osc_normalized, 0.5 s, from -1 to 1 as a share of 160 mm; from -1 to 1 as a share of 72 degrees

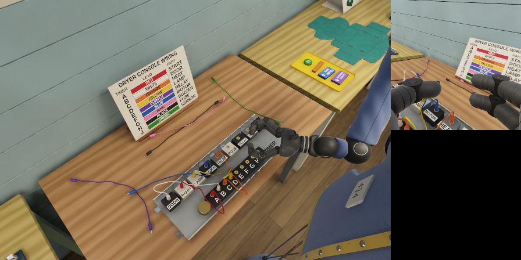R 419 -326 248, 96 27 -11, 28 -95 13, 40, tips 0 -32 159, 15 30 160, -15 31 160. Base. Camera 307 243 1031, 31 -52 -80, -87 -49 -2

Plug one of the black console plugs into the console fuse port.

[0.651, 0.264, 0.105, -0.415, 0.030, 0.087, 0.47, 0.000, 0.000, 0.000, 0.000, 0.000, 0.000, 0.000, 0.000, 0.000, 0.000, 0.000, 0.000]
